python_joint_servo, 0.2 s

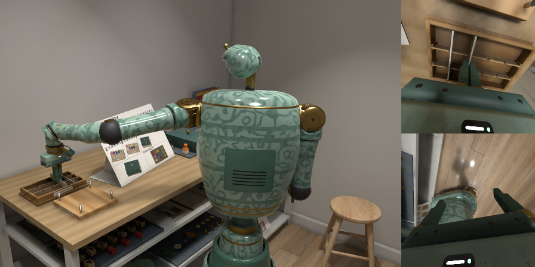R joints 1 -1 -4 103 38 -118 43, 350 -217 656, 0 0 -100, 0 -100 0, 110. L joints 110 127 -105 62 117 -97 20, 11 777 890, 0 1 -100, -82 57 0, 2. Torso joints 299. Base. Camera -1329 108 1573, 94 5 -32, 6 -100 2
right.servo_j([0.020, -0.022, -0.065, 1.802, 0.664, -2.060, 0.753])
right.gripper.move(0.110)
left.servo_j([1.913, 2.219, -1.825, 1.078, 2.035, -1.698, 0.353])
left.gripper.move(0.002)
torso.move(0.299)
base.move(0.000, 0.000, 0.000)

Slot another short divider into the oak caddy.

right.servo_j([0.020, -0.023, -0.065, 1.803, 0.663, -2.062, 0.754])
left.servo_j([1.942, 2.207, -1.869, 1.050, 2.025, -1.677, 0.334])
left.gripper.move(0.000)
